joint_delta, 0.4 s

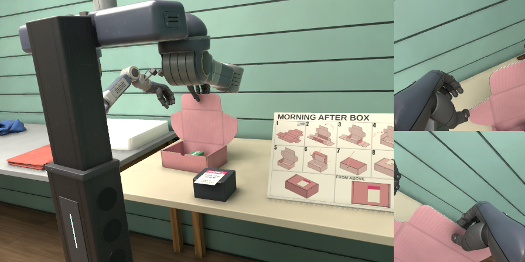R joints -15 77 -75 59 17 -76 74, 624 160 290, 34 1 -94, 94 3 34, 2, tips 15 36 125, 21 52 126, 4 53 125, -13 54 122, -28 57 110. L joints 54 47 -43 83 50 -67 8, 614 332 257, 24 -33 -91, -97 -12 -21, 35, tips 15 -22 124, 21 -72 125, 4 -72 125, -12 -72 121, -27 -74 109. Torso joints 640. Base. Camera -596 -741 532, 77 59 -25, 59 -81 -8

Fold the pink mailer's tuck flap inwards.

R513479461557436482562498t503530486i499487493m500494496r501492498l501498500 L500500500500500500500501t500500500i500500500m500500500r500500500l500500500 B500500500
